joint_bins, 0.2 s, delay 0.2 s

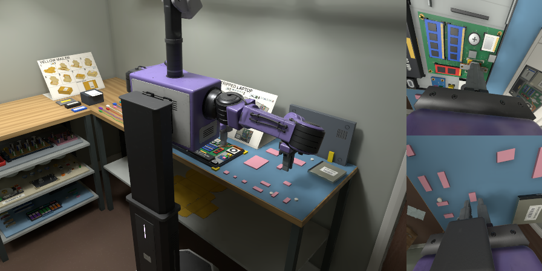R joints 101 98 57 129 -79 -88 -25, 338 -379 83, 1 0 -100, 100 -9 1, 18. L joints 88 19 66 100 -74 -78 10, 414 14 41, 0 0 -100, 100 -10 0, 0. Torso joints 843. Base. Camera -841 -836 840, 70 55 -45, 62 -78 1

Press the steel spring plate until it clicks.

128 129 128 128 128 128 128 48 132 129 129 132 132 126 130 0 128 128 128 128
